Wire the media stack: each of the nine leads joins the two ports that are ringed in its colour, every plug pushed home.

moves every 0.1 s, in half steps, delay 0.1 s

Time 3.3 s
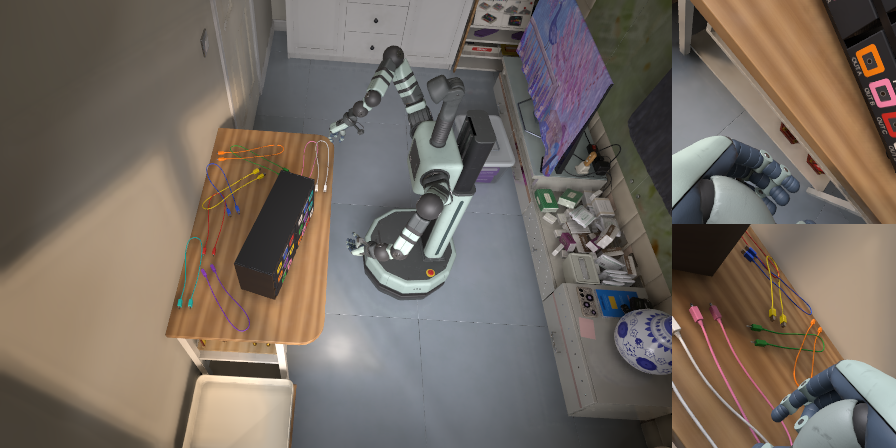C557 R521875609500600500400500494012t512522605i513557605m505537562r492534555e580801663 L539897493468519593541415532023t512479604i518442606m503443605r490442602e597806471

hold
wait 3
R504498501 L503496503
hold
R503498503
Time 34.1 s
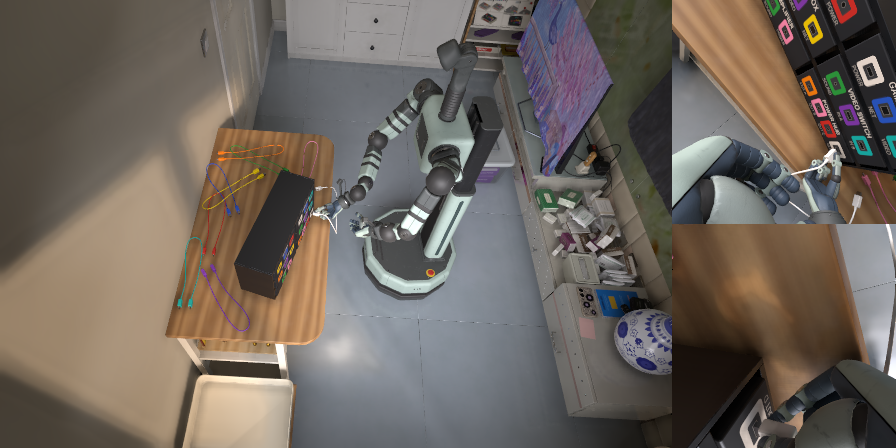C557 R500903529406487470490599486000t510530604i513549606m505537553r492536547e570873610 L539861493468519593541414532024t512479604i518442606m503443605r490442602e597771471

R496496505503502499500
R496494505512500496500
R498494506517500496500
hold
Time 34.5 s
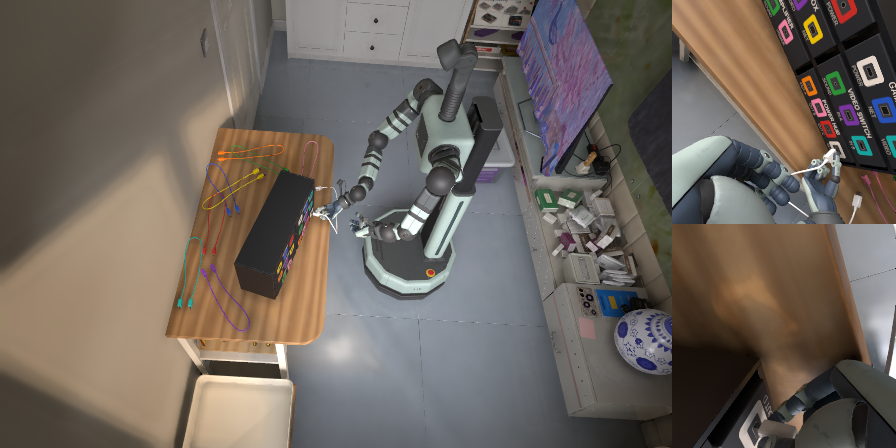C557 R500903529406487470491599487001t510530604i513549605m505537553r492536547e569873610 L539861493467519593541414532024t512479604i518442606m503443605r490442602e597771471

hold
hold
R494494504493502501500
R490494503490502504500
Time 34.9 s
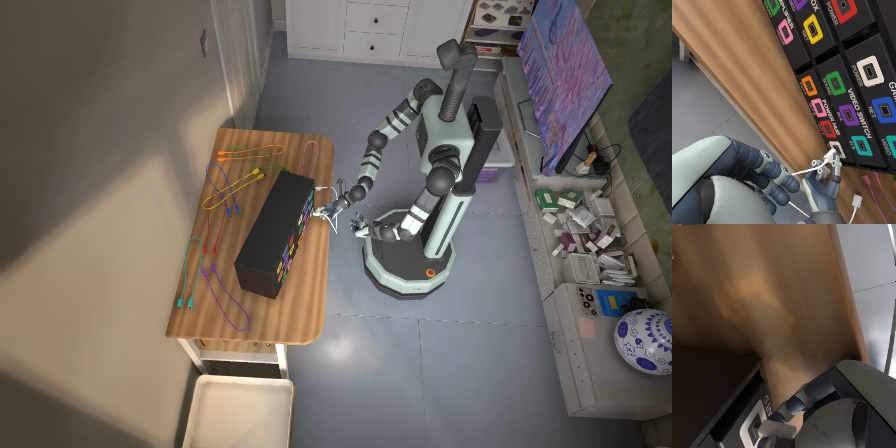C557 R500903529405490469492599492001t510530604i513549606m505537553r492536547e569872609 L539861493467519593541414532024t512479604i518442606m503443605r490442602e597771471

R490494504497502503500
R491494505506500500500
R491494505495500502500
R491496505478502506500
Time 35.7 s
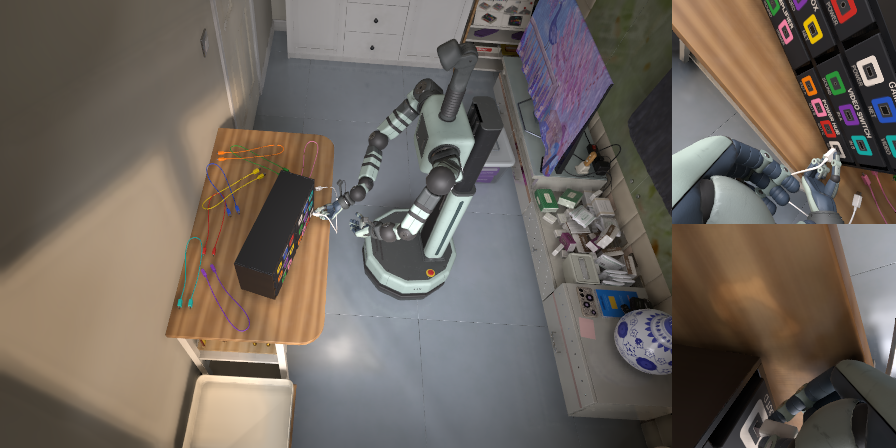C557 R499903529406486471490598484000t509531604i513549606m505537553r492536547e570873610 L539861493467519593541414532024t512479604i518442606m503443605r490442602e597771471

hold
R497496503
R499496502
R502496501
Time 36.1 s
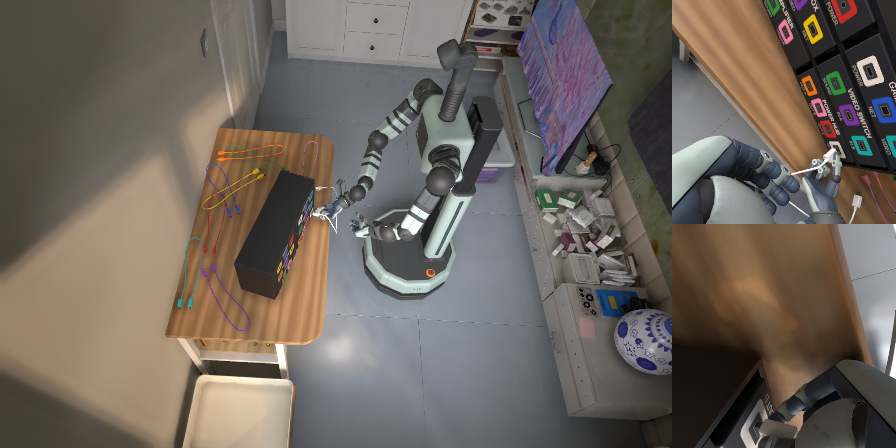C557 R499903529406486470490598485000t510531604i513549606m505537553r492536547e569873610 L539861493467519593541414532024t512479604i518442606m503443605r490442602e597771471

R502496501
hold
R501496503
hold
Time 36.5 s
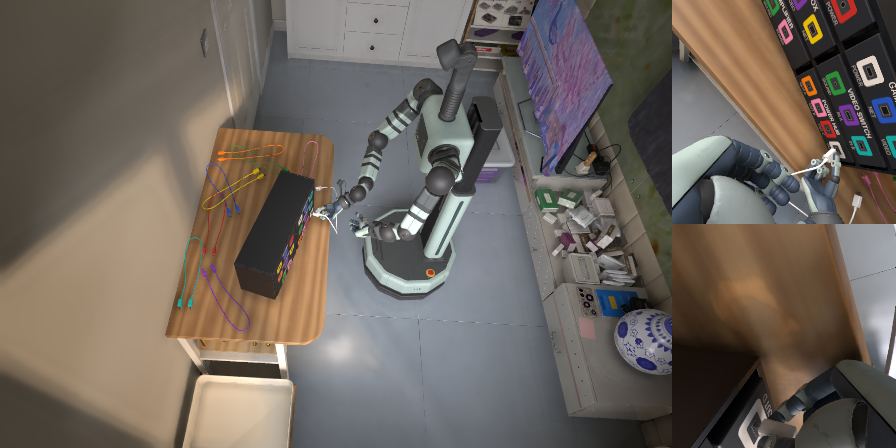C557 R500903529406486470490598485000t510530604i513549606m505537553r492536547e570873610 L539861493468519593541414532024t512479604i518442606m503443605r490442602e597771471

hold
R504498501
R506498500
R512498498500500500500
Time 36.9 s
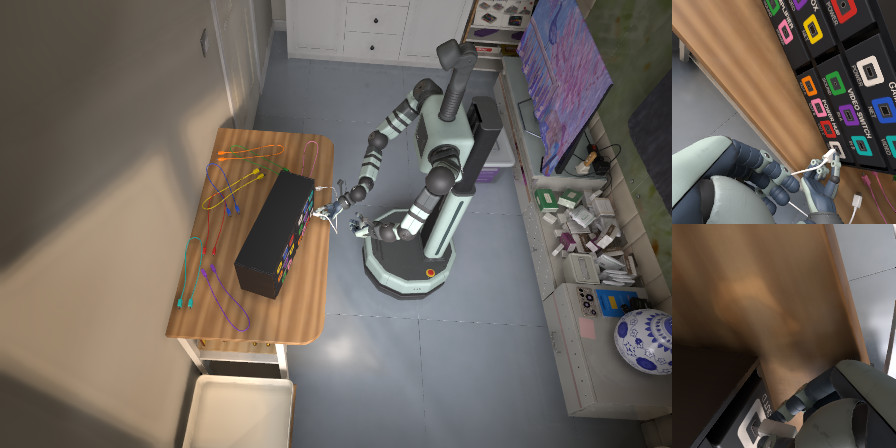C557 R500903529406486470490598485000t510530604i513549606m505537553r492536547e570873610 L539861493467519593541414532024t512479604i518442606m503443605r490442602e597771471

R516500498
R516500498t503513496i502485495
R512498498t503509498i502490497
Rt503507498i502491498
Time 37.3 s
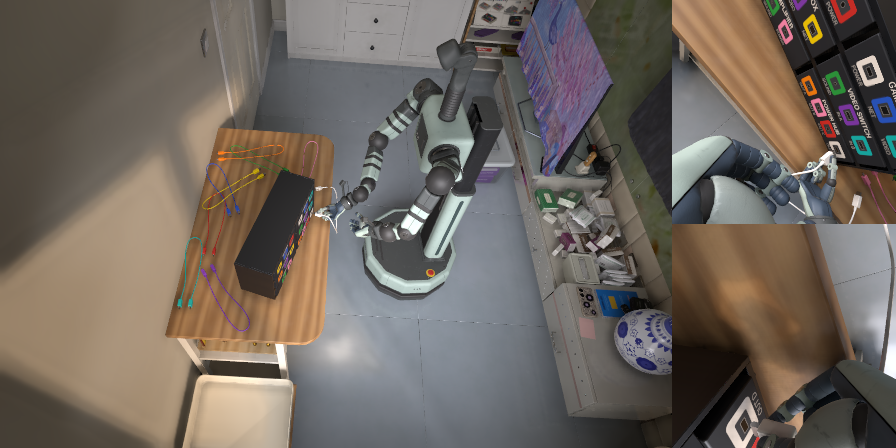C557 R502903528406486470490598485001t511530604i513549606m505537553r492536547e570873609 L539861493468519593541414532024t512479604i518442606m503443605r490442602e597771471

Rm500500501r500500501
Ri501491497
Rt502509498
hold
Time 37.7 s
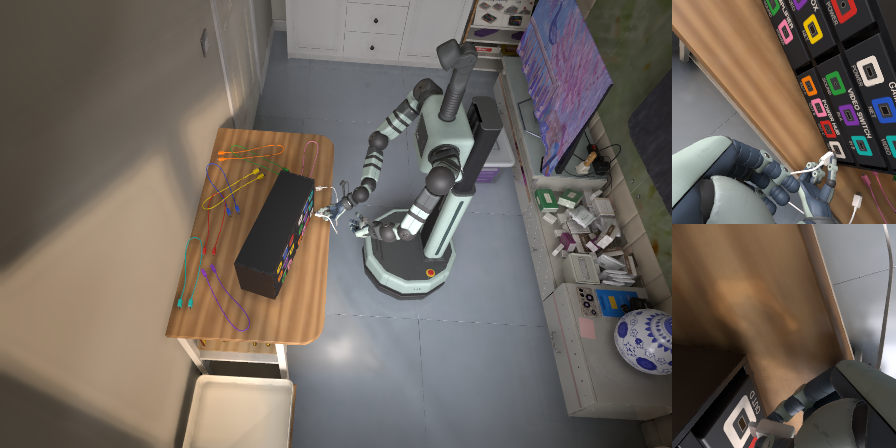C557 R503903528406486470490598485002t512529605i514549606m505537553r492536548e570873609 L539861493467519593541414532024t512479604i518442606m503443605r490442602e597771471

hold
hold
hold
hold
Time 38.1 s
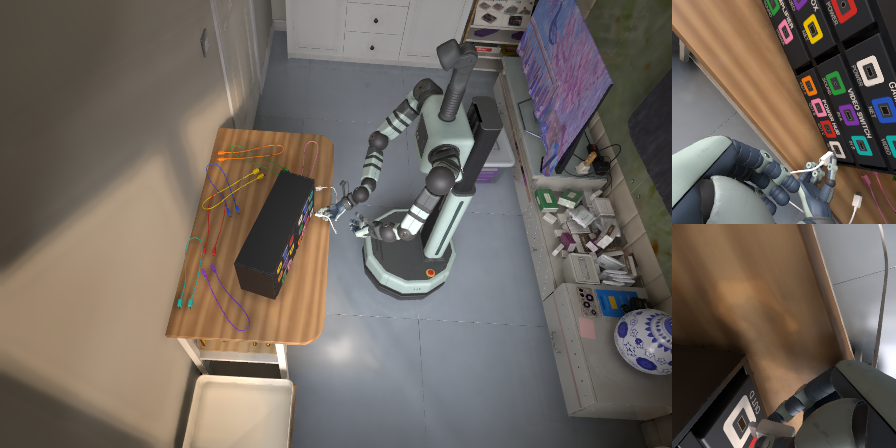C557 R503903528406486470490598485002t511529605i514549606m505537554r492536548e570873609 L539861493467519593541414532024t512479604i518442606m503443605r490442602e597771471

hold
hold
R501498503503500499500
R499498502504500495500
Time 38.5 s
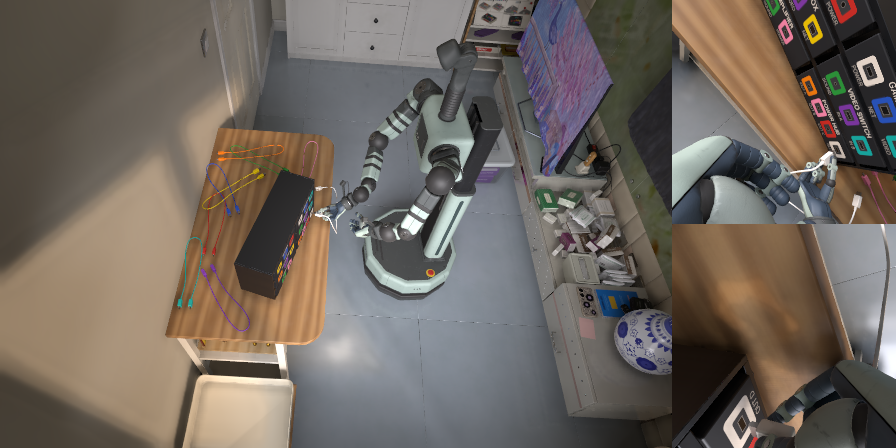C557 R503903528406486470490598486002t511529605i514549606m505537554r492536548e570873609 L539861493467519593541414532024t512479604i518442606m503443605r490442602e597771471

R497498501507502492500
R497498501510502491500
R496496500507502492500
R498496499506502496500
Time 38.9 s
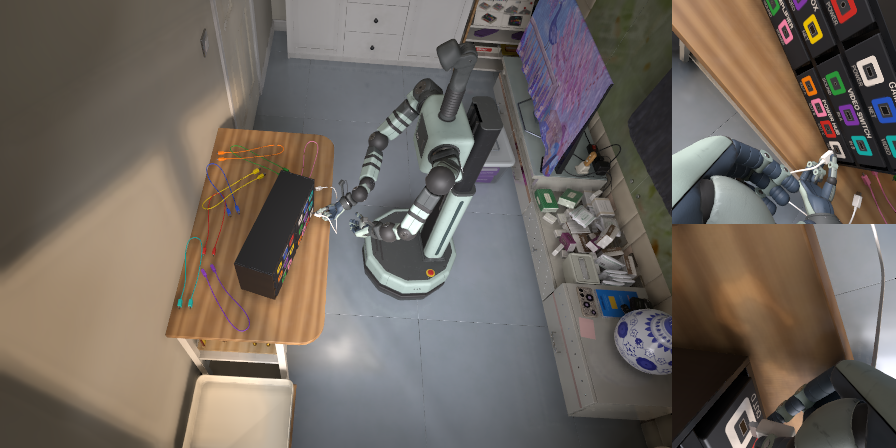C557 R502904528405493471496600492002t511529605i514549606m505537554r492536548e570873608 L539861493467519593541414532024t512479604i518442606m503443605r490442602e597771471

hold
R501498503
hold
hold
hold
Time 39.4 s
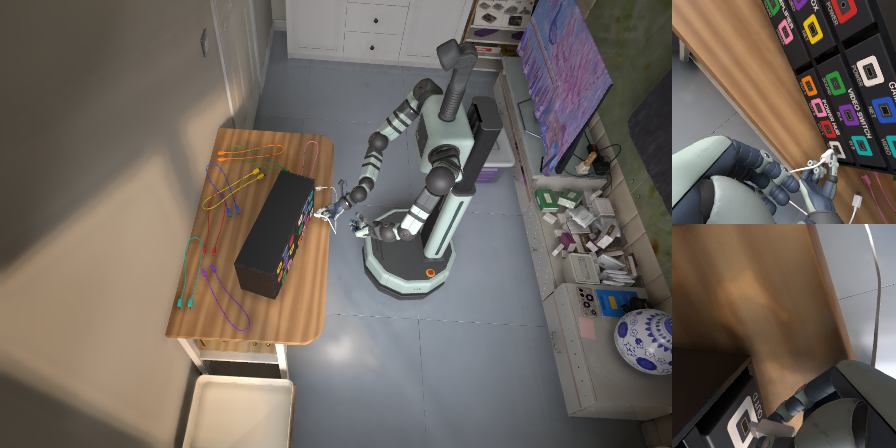C557 R501904527404495471497600494002t511529605i514549606m505537554r492536548e570872607 L539861493467519593541414532024t512479604i518442606m503443605r490442602e597771471

R499498504
R497500503501500503500
R496500505
R497498503
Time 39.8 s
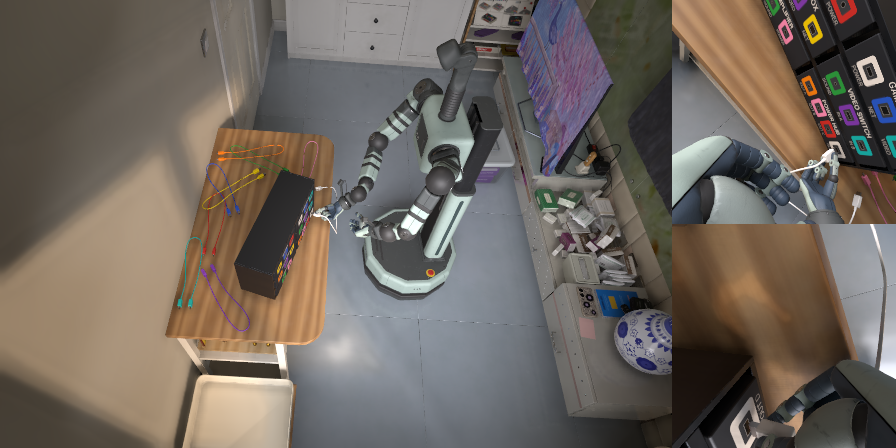C557 R501904528404495471496600494002t511529605i514549606m505537554r492536548e570872607 L539861493467519593541414532024t512479604i518442606m503443605r490442602e597771471

R496498505
R493498506
R493498508
R490496509503500499500t502511497i501490497
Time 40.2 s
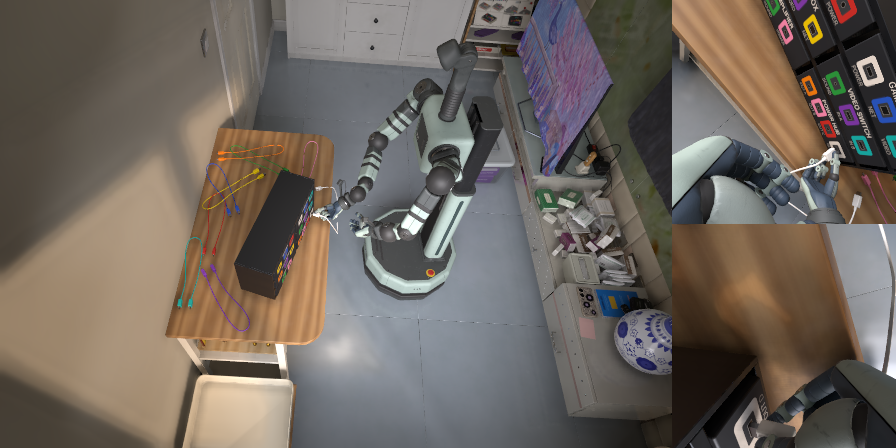C557 R500904528404494471496600494002t511529605i513549606m505537554r492536548e569872607 L539861493467519593541414532024t512479604i518442606m503443605r490442602e597771471

R491496507508500497500t503512496i502488496
R493496508514500497500t503514495i502487495r500500499
R493496506515502495500t504515495i503485495m500500499
R494496504512502496500t504516494i503483493
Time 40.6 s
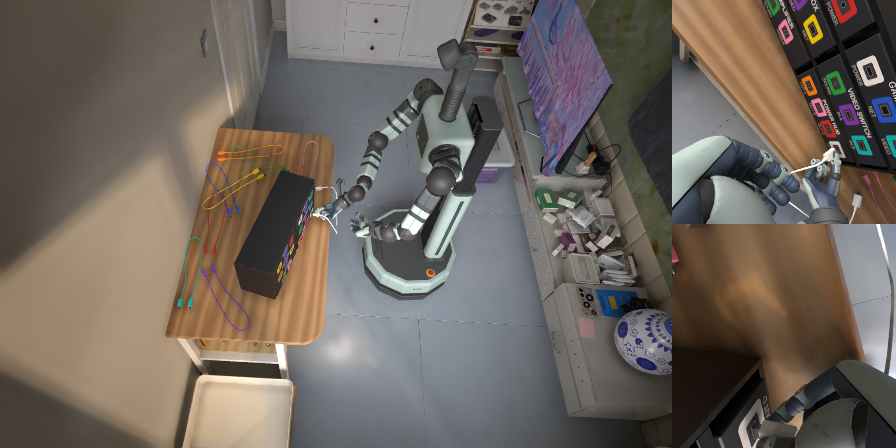C557 R499903529405498470498600500001t510529605i513549606m505537554r492536548e569871607 L539861493467519593541414532024t512479604i518442606m503443605r490442602e597771471

R494498504495502502500t504517494
R494498504477500508500
R496500505470500510500
R496500505472502510500
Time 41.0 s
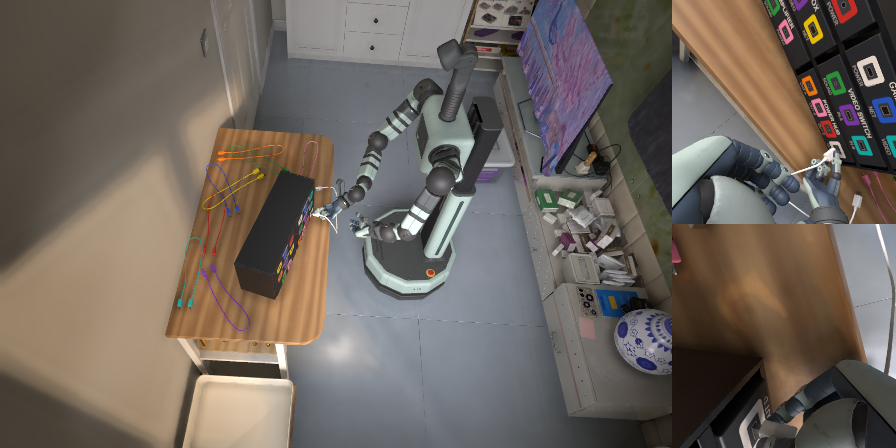C557 R499904528405496470497600497001t510529605i513548606m505537553r492536547e569871607 L539861493467519593541414532024t512479604i518442606m503443605r490442602e597771471

R496498505487502506500
R496496505503500499500
R496494505512500496500
R496494505515500495500
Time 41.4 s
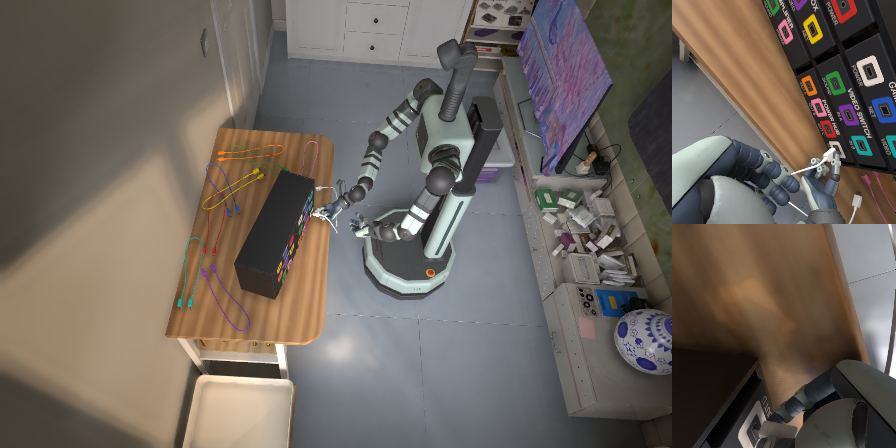C557 R499904529405490471494599487001t510529605i513548606m505537553r492536547e570873609 L539861493468519593541414532024t512479604i518442606m503443605r490442602e597771471

R496494505510502497500
hold
R494496504
hold
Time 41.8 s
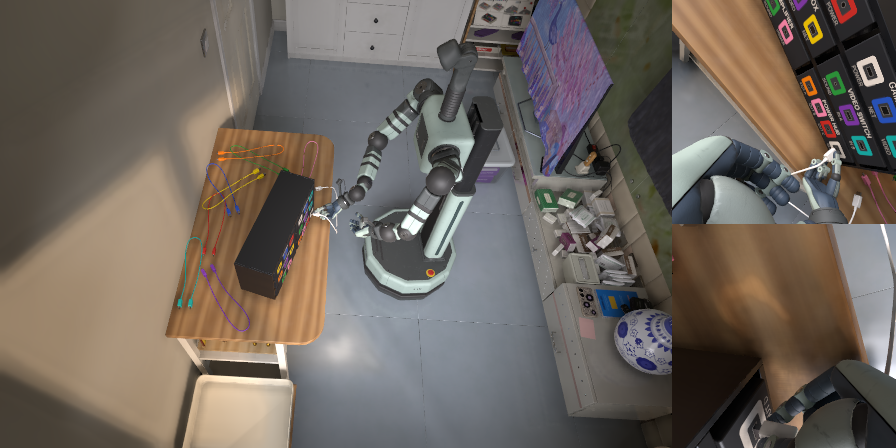C557 R499904529405494471496600495001t510529605i513548606m505537553r492536547e569872608 L539861493467519593541414532024t512479604i518442606m503443605r490442602e597771471

hold
R491496505493500501500
R489496506488500504500
R491496507497502503500
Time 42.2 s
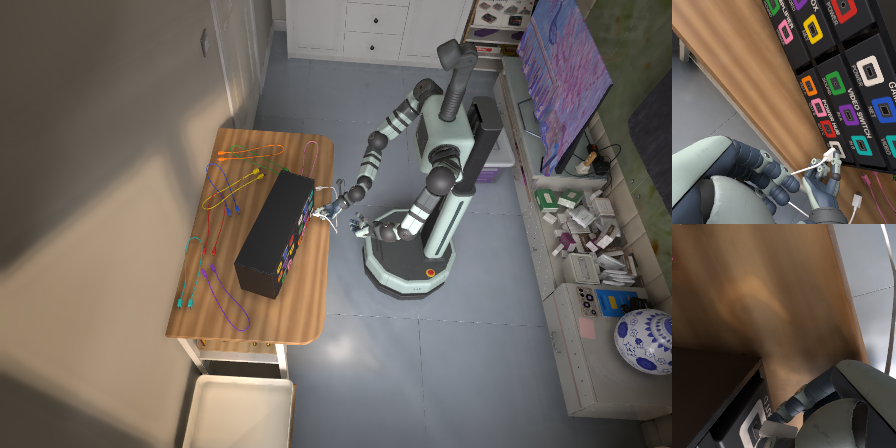C557 R499904529405494470496600493001t510529605i513548606m505537553r492536547e569872608 L539861493467519593541414532024t512479604i518442606m503443605r490442602e597771471

R491494507504502500500
R491496505493502501500
R491498505480502507500
R491496507490502504500
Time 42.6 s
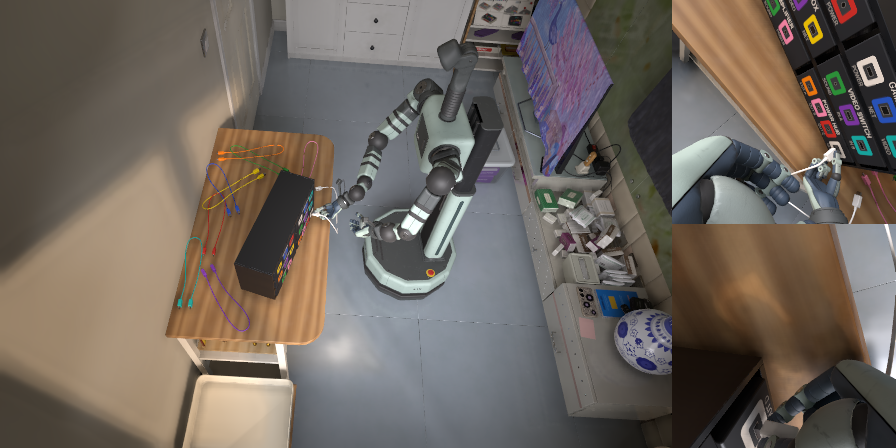C557 R499904529405491471494599488001t510530604i513548606m505537553r492536547e570873609 L539861493467519593541414532024t512479604i518442606m503443605r490442602e597771471

R493494508504500500500
R493494506507500499500
hold
hold
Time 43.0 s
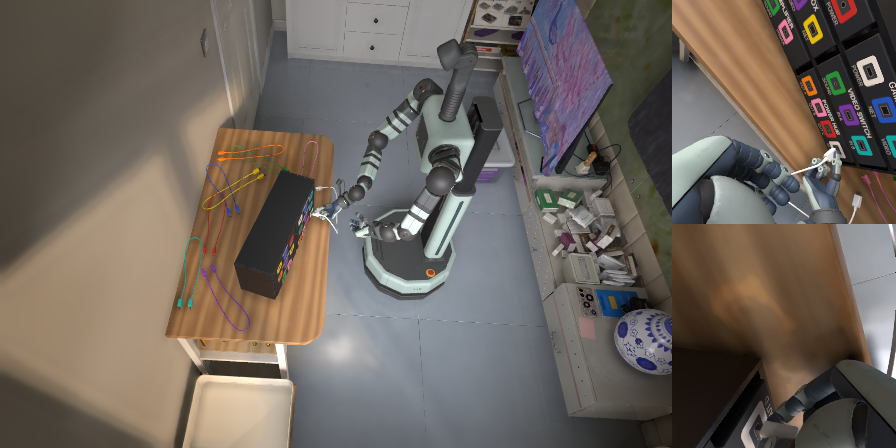C557 R499904529405491470494599488001t509530604i513548606m505537553r492536547e569873609 L539861493468519593541414532024t512479604i518442606m503443605r490442602e597771471

R497496503
R499498502
R500498500
hold
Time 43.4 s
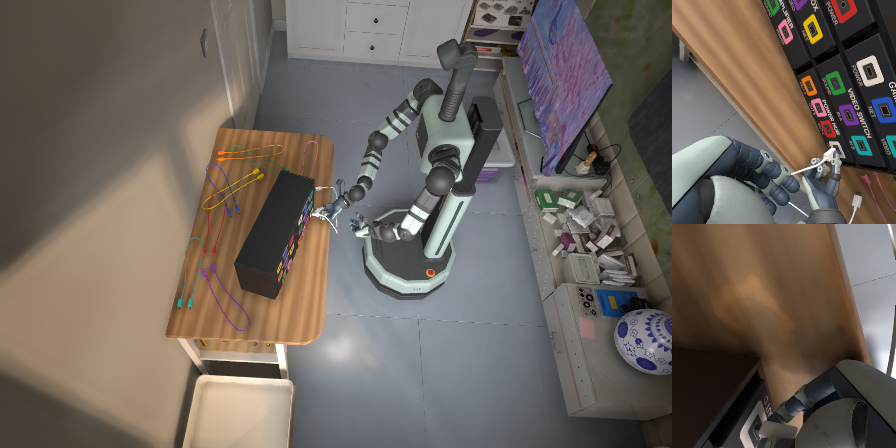C557 R499904529405491471494599488001t510529605i513548606m505537553r492536547e569872609 L539861493468519593541414532024t512479604i518442606m503443605r490442602e597771471

R501496503
hold
hold
hold
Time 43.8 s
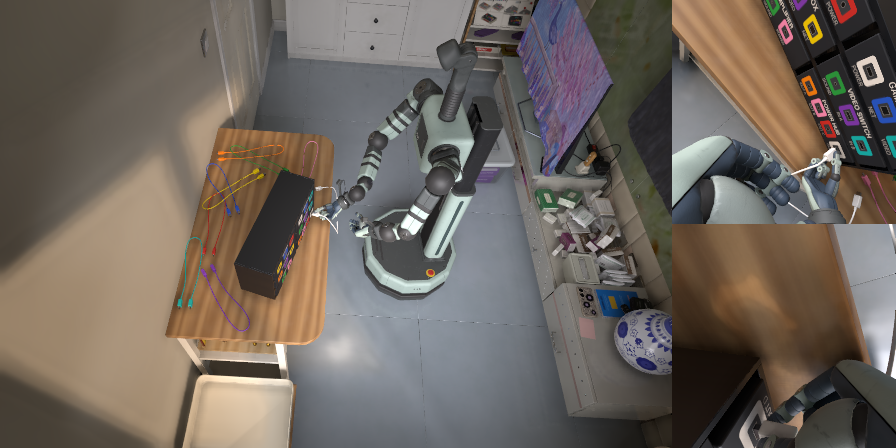C557 R499904529405491471494599488001t510529605i513548606m505537553r492536547e569872609 L539861493468519593541414532024t512479604i518442606m503443605r490442602e597771471

Rt504511496i502489496m500500502r500499502
Rt503501499i500500499m500499506r500499504
Rt502494500i499507500r500498508
R499498502t502493500i499508500m500499507
Rt502493500i499507499r500499506
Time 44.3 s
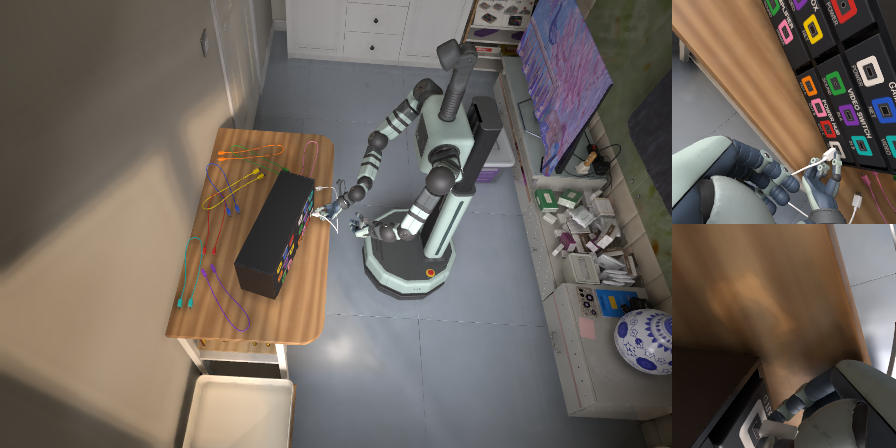C557 R499903529405490471494599488003t511528604i513551605m505536557r492535551e569872609 L539861493467519593541414532024t512479604i518442606m503443605r490442602e597771471

Rt501496500i500504500m500500504r500500504
Rt500499500i500501500r500500503
hold
Ri500499500
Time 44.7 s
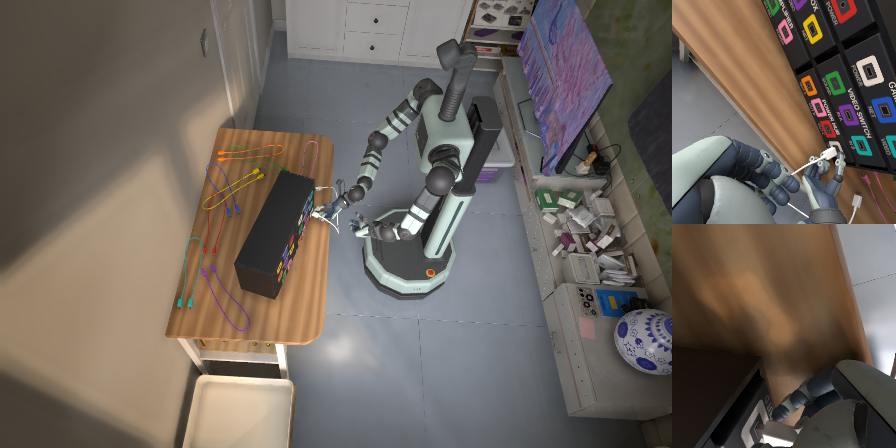C557 R499904529405490471494599488012t513522604i513557605m505536562r492534557e569872609 L539861493468519593541414532024t512479604i518442606m503443605r490442602e597771471

R504498500
R517500496r500500499
R527500492r500500498
R532498489
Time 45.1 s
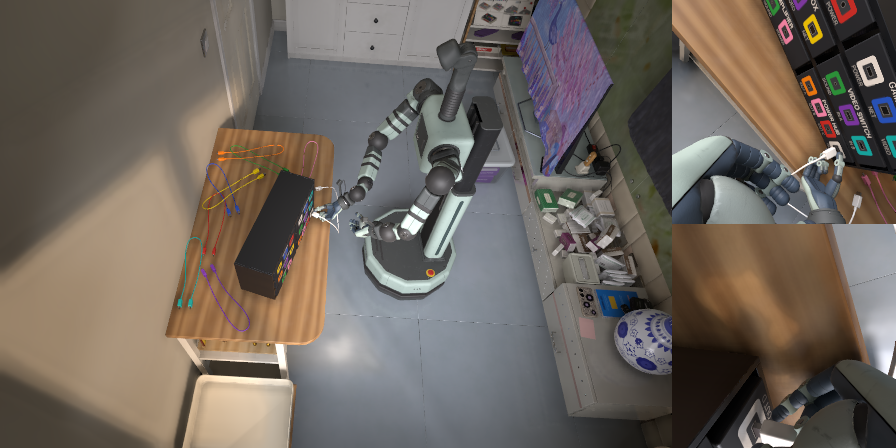C557 R500904528405491471494599488012t513522604i513557605m505536563r492534558e570872608 L539861493468519593541414532024t512479604i518442606m503443605r490442602e597771471

R530498489
R519500495
hold
hold
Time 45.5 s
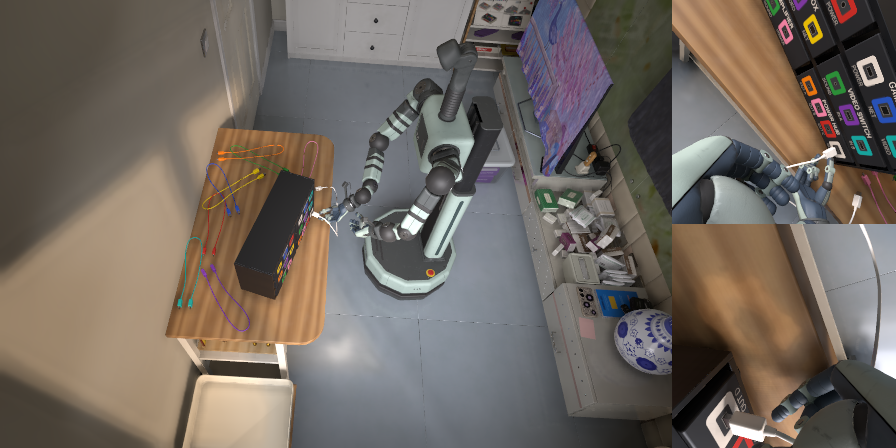C557 R506904526405490471494599488012t513522604i513557605m505536563r492534556e571873607 L539861493467519593541414532024t512479604i518442606m503443605r490442602e597771471

hold
hold
hold
hold
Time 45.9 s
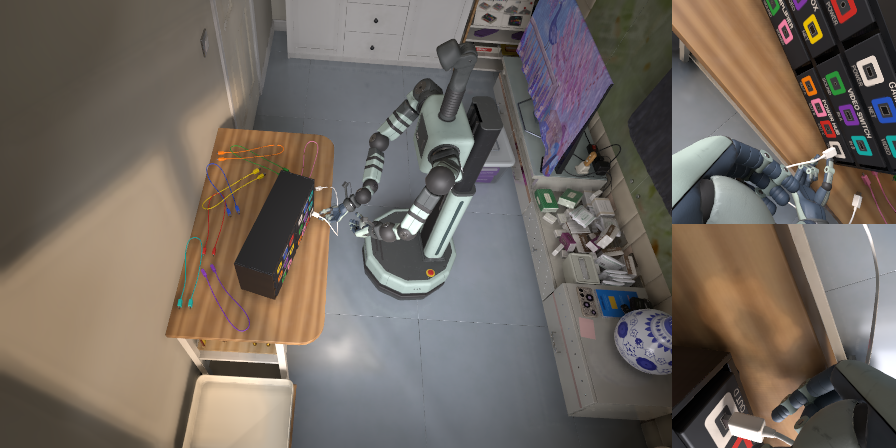C557 R506904526405490471494599488012t513522604i513557605m505536563r492534556e571873607 L539861493467519593541414532024t512479604i518442606m503443605r490442602e597771471

hold
R499500497497494501500t500502500i500498500
R496500494496488500500t500505500i500495500
R497500497496488500500
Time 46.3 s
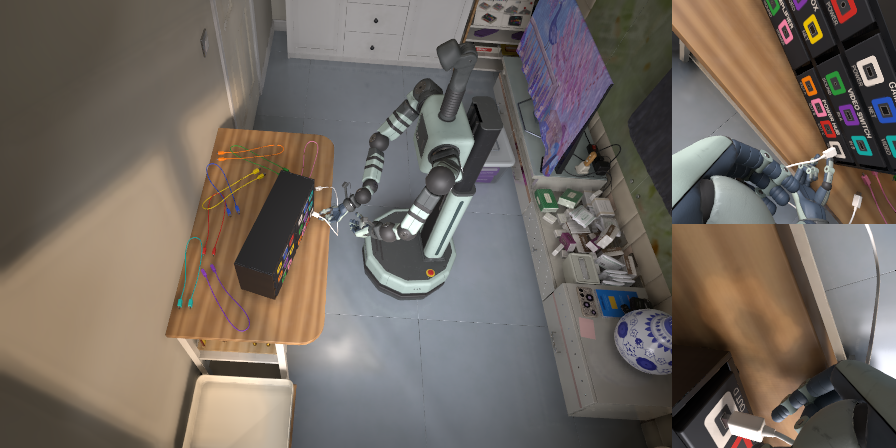C557 R505904525405490469494599487011t513522604i513556605m505536563r492534556e571873607 L539861493467519593541414532024t512479604i518442606m503443605r490442602e597771471

R499500497498492499500t500504500i500495500
R500500500500496500500t500504500i500495500
Rt500504500i501495500
Rt500504500i501494500
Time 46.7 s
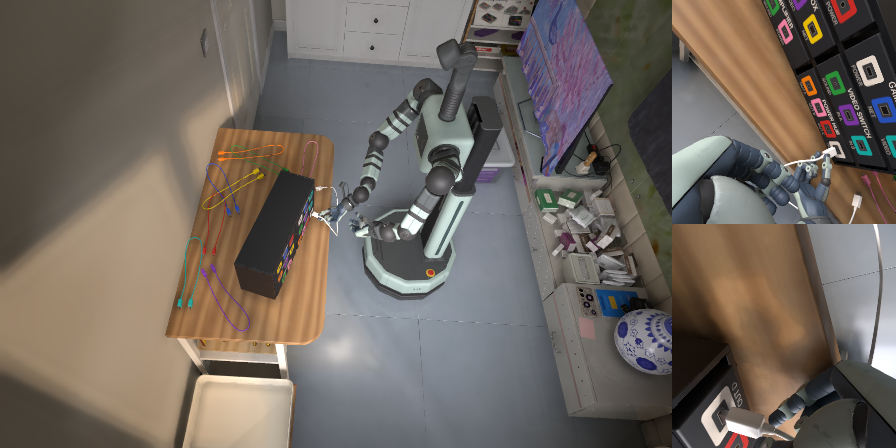C557 R505905524407490464495599485003t513528604i513551606m505536563r492534556e570874609 L539861493468519593541414532024t512479604i518442606m503443605r490442602e597771471

Rt500504500i501494500
Rt500505500i501494500
Rt501505499i501494498m500500499r500500499
Rt501510497i502489496m500500497r500500497
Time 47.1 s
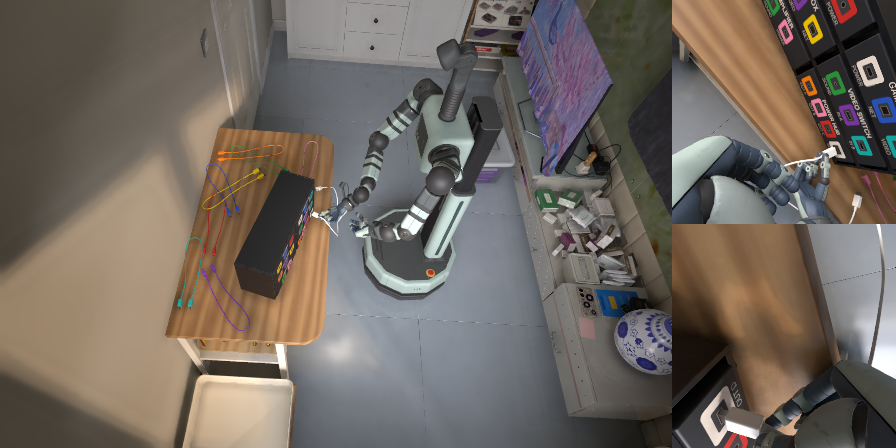C557 R505905524407490464495599486000t512531605i514546606m505536563r492534556e570874609 L539861493467519593541414532024t512479604i518442606m503443605r490442602e597771471

Rt501511496i501489496
Rt501510497m500500497
Rm500500497r500500498
R500496504t501510497r500500498
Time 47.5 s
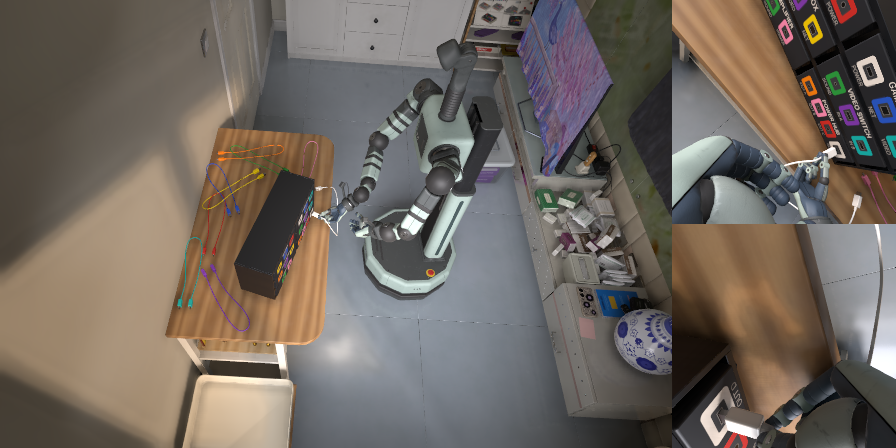C557 R505905524407490464495599486000t512532605i514545606m505536559r492534553e570874609 L539861493467519593541414532024t512479604i518442606m503443605r490442602e597771471

R499490513497496497500
R498484521497492492500i502489496m500500497r500500498
R494488521498494495500t502511496i502487495r500500498
R487492516t502512496i503486495r500500498
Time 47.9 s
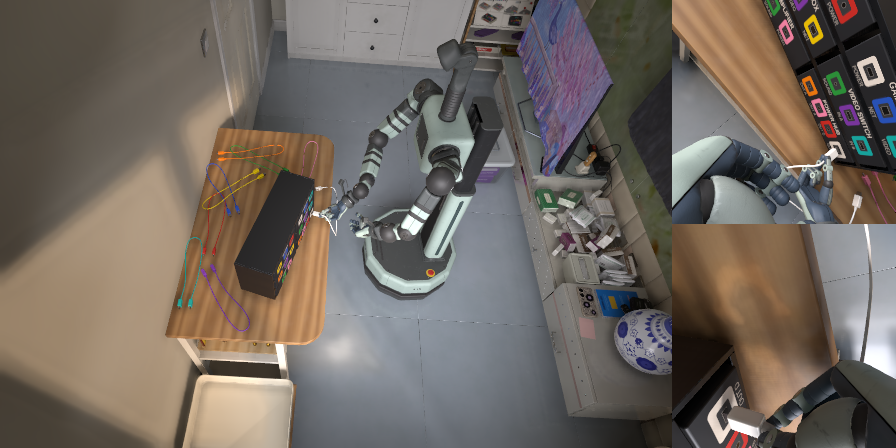C557 R505903526409492460499599484000t512533604i514545606m506536556r492534551e570874613 L539861493467519593541414532024t512479604i518442606m503443605r490442602e597771471

R482494512t502514495i503484494m500500498r500501498
R480494511t502515494i503483493r500501498
R477494514m500501498
R477494514r500501499
